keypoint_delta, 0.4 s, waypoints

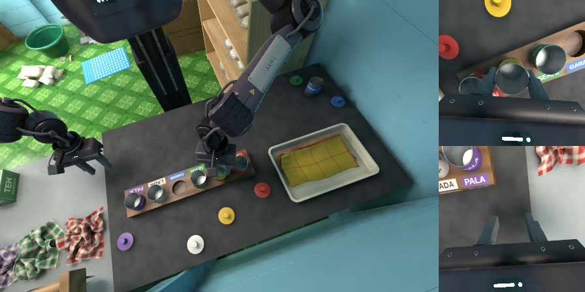R -443 583 203, 6 98 -19, -97 1 -26, 47. L -52 609 197, -3 98 -20, -99 0 14, 51. Base. Camera 693, -7 91 42, 100 8 0

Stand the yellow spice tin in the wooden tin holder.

R500500500 L501500501510501499491501502 B500500500
